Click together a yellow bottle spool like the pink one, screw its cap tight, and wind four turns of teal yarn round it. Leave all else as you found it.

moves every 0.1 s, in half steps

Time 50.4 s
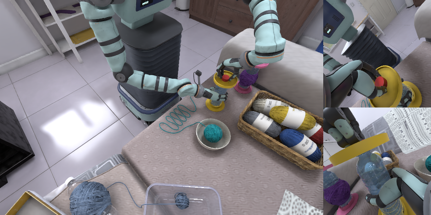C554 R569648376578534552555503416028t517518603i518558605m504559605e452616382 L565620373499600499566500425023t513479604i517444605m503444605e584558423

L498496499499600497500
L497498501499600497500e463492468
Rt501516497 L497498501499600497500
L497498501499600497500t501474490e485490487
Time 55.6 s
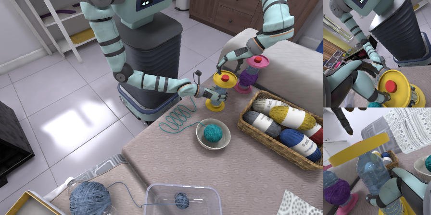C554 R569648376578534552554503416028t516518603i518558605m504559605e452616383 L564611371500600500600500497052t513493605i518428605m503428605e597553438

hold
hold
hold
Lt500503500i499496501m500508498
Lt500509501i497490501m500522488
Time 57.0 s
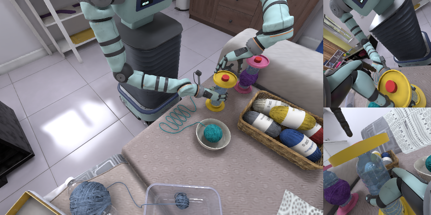C554 R569648376578534552555503416030t516517604i518559605m503559605e452616383 L564611372499600500600501496053t513505604i513415605m505463562e598553438

Rt500499500i500501500m500501500 L496496503500476500500t500488488i500513489
Rt500499500i500501500m500502500 L494498503501452498500t500488488i500512487
Rt500499500i500502500m500503500 L493498505499428497500t500488491i500510490
Rt499493501i500509501m500511500 L492498507498414499500t501489496i501510496e529480555
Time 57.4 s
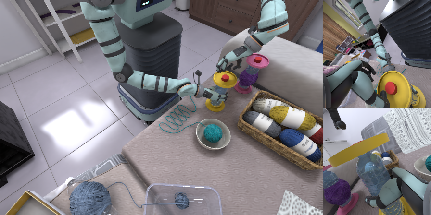C554 R569648376578534552555503416035t516514604i518561605m503562605e452616383 L563611372501600501595499531029t513490592i513432592m505463562e601552446

Rt498485501i499517500m500515500 L490496506499408502500t501490499i501510499
Rt497477500i499525499m500518500 L490496506499408502500t501489500i501512500
Rt498482499m501516500 L490498506498412499500i501505500
Rt499491499i500510500 L487498507500416500500i501505500
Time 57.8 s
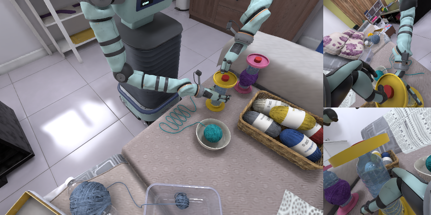C554 R569648376578534552555503416076t513494604i517585605m503580605e452616383 L561611373501600501554499584012t514478591i514443592m505463562e605544453

Rt500499500i500501501 L485498506499414502500i500501500
R497494498 L486496504498408499500t500504499i501506498m500500499
R484490491 L484496505498408499500t500504500i500502500m501500500
R469484482 L475498509498412499500t500500499i500501500m500500501
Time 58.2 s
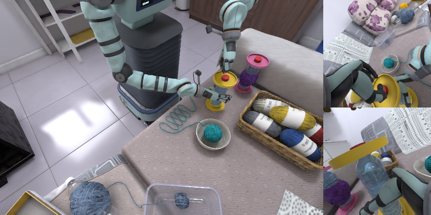C554 R568647375578534552555503416080t513493604i517585606m504585605e450616382 L558611374499600501490499600010t514478590i515447591m505463562e604548451

R453478474 L451500518499422497500t501494498i501505498m500500499
R443472463 L427504528499434497500t500498500i500499500m499500500
R438470456500494500500 L414508534501442498500t500498499i500502499
R439468450497486501500 L414518534502448497500t500501501i499497501m500500501
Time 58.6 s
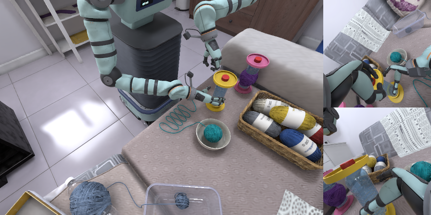C554 R557642367577535553556503417079t513493604i517584606m504585605e438614373 L544613379498600499441499581007t514475590i515448591m505464562e595556435

R440466443495476502500 L435542526502456497500t500500501
R438466442492468502500 L461568517502462497500
R430466449491464504500 L483588509501468498500e456598505
R421464458493464505500 L494596503500470500500e456652553
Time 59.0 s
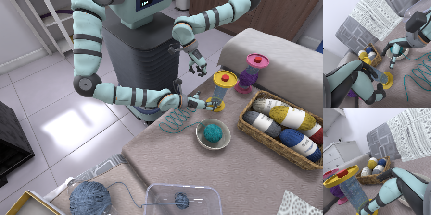C554 R543636356564539566572500431079t513493604i517584606m504585605e431590341 L535627382500600500420500560008t514475591i515446591m505463563e582569426

R419464468493466505500e504354411 L498592503499460502500e430684592
R423464477493468505500 L500588504498450499500e401670598
R420464483493466505500 L502590505499438497500e370640588
R416464483493462505500 L502594505498426499500e348602566
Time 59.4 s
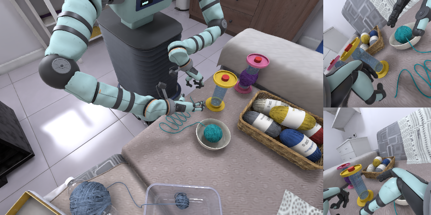C554 R525629350546546576586499449079t513493604i517584606m504585605e429563327 L534647381499600500404499526008t514475591i515446591m505463563e561604444

R426470484493466505500 L501580510499440497500e383556537
R447474488495474504500 L501552510499472497500e447518514
R468484496498484503500 L502526505498492499500e485504503
R488492500499492502500 L503508504e498500499
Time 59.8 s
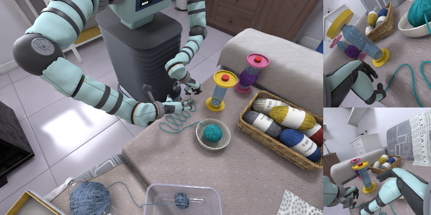C554 R512624347530550582594500466079t513493604i517584606m504585605e428551325 L534660382500600501400500498008t514475591i515446591m505463563e544611449

hold
hold
hold
hold
hold
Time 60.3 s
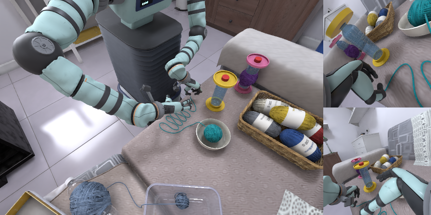C554 R512624347529550582594500467079t513493604i517584606m504585605e429550325 L534660382500600500400500499008t514475591i515446591m505463563e544612449

R503496504
hold
hold
Rt500501500i500502499m500499500 L501514498
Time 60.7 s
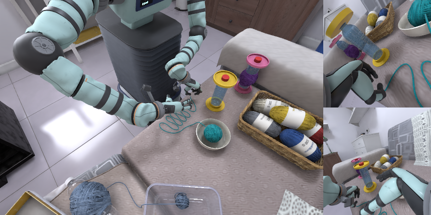C554 R512624347529550582594500467079t513493604i517584606m504585605e429550325 L534661382500600500400500499008t514475591i515446591m505463563e544612449

Rt500505500i500498499m500495500 L500532496498500499500e496496491
Ri500499499 L501534498e491500495
Ri501500499 L499526502e493500496
Ri501502499 L501520503e495498497
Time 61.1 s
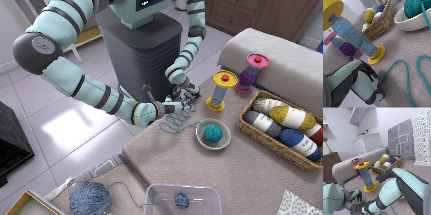C554 R512624347529550582594500467070t513498604i517580607m504581605e429550325 L535668382500600500400500499008t514475591i515446591m505463563e543611448

Ri501503498 L501516503e495498497
Rt499501500i500506498 L499512502
Rt500506501i500504499m500498500 L499510502
Rt499500500i500506498m499500500
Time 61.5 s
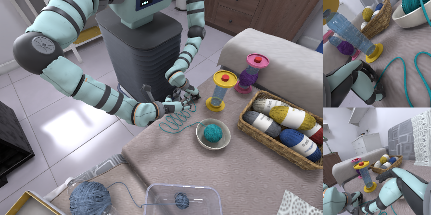C554 R512624347529550582594500467067t513500605i518581607m504580605e429550325 L535671382501600500400500499007t514475590i515446591m505463563e542611448

Rt500499500i500502499 L501502503i500500501
Ri500502499m500501500
Ri500501499
Ri500503499 Lt501498500i500502501
Ri500503498 Lt500496500i500504501
Rt500502500i500507498m500499500
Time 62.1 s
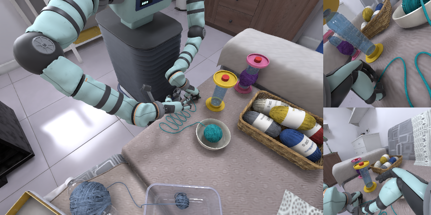C554 R512624347529550582594500467069t513498605i517579607m504580605e429550325 L535671382500600499400500499004t514473590i515448591m505463563e542611448

Rt500510501i500502500m500497500 Li500504501
Rt501517501i500496501m500494500 Li500504501
Rt501518500i500492501m500494500 Lt500499501i500504501
Rt500492499i500500498m500503500 Lt500498501i500504501
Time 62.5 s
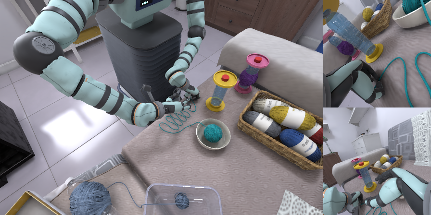C554 R512624347529550582594500467048t514514605i517575608m504575605e429550325 L535671382501600499400501499000t514471590i515452591m505464563e542611448

Lt500497501i500504501
Lt500496500i500504500
Ri500503499 Li500504500
Lt500496500i500504500
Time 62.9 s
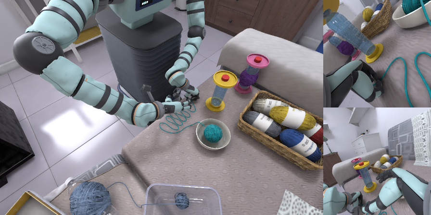C554 R512624347529550582594500467070t513498604i517580605m504581605e429550325 L535671382501600499400500499000t514468591i516456591m505464563e542611448

hold
Lt501496500i501504500
Lt501500500i500501500
Lt502491495i502508495m500500498
Lt503482488i503516488m500500497
Lt504477483i505520483
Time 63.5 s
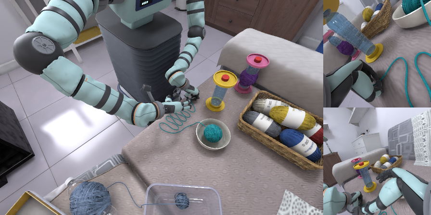C554 R512624347529550582594500467070t513498604i517580605m504581605e429550325 L535671382500600499400500499000t514467590i516457591m505463560e542611448

Lm500500497
Lm500500497
hold
Lm500500497
hold
Lm500500497
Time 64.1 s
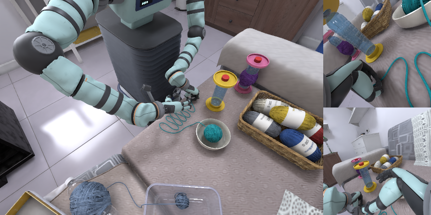C554 R512624347529550582594500467070t513498604i517580605m504581605e429550325 L535671382500600499400500499000t514467590i516457591m505463556e542611448

L501494503
L501486503m500500498
L499478502t504477482i505520482m500499498
L497470501
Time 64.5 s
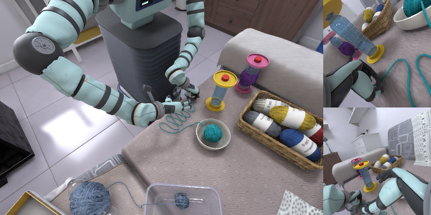C554 R512624347529550582594500467070t513498604i517580605m504581605e429550325 L535668382500600500400500499000t514467591i516457591m505463553e542612449

L496460503
L494452503
L494444503
L494440503e483506506
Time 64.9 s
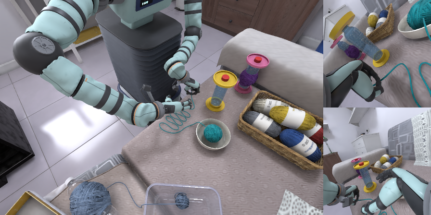C554 R512624347529550582594500467070t513498604i517580605m504581605e429550325 L533657382500600499400500499000t514467591i516457592m505462553e538613451

L491440504495506502500e491506511
L489440503487512502500i505521482e492508523
L490440506481518501500e499508530
L489442508477522503500e511510534
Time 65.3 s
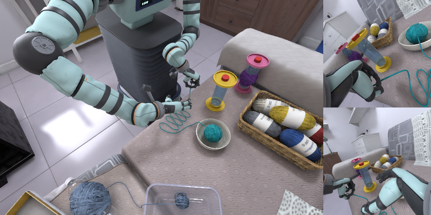C554 R512624347529550582594500467070t513498604i517580605m504581605e429550325 L531644382498599489400499509000t514467591i516457592m505462553e536615456

L489444508476526505500t505476481i506521481e524508532
L490444506475526504500
L490442506475526504500
L490446506477524503500
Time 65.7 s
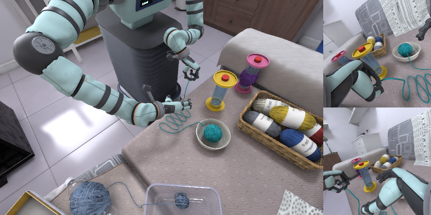C554 R512624347529550582594500467070t513498604i517580605m504581605e429550325 L529632383491595472404499529000t514467591i516457592m505462553e544616463

L493466505485514503500
hold
Li506521480
hold
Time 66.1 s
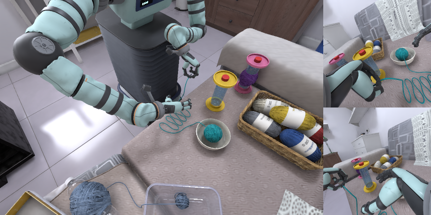C554 R512624347529550582594500467070t513498604i517580605m504581605e429550325 L528630383489594468405500533000t514466591i516457592m505462553e547616464

hold
hold
hold
L503498502
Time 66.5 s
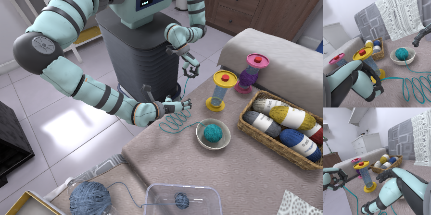C554 R512624347529550582594500467070t513498604i517580605m504581605e429550325 L528630383489594468405500532000t514466591i516457592m505462553e547616464

hold
L501496503
hold
hold
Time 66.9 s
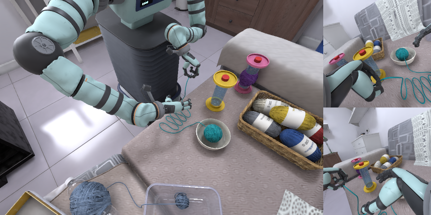C554 R512624347529550582594500467070t513498604i517580605m504581605e429550325 L528629383489594468405500532000t514467591i516457592m505462553e547616464

hold
hold
hold
hold
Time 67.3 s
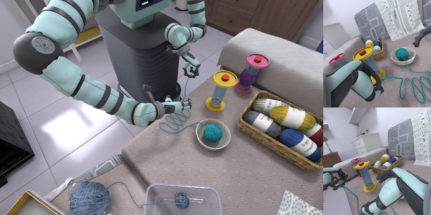C554 R512624347529550582594500467070t513498604i517580605m504581605e429550325 L528629383489594468405500532000t514467591i516457592m505462553e547616464

hold
hold
hold
hold
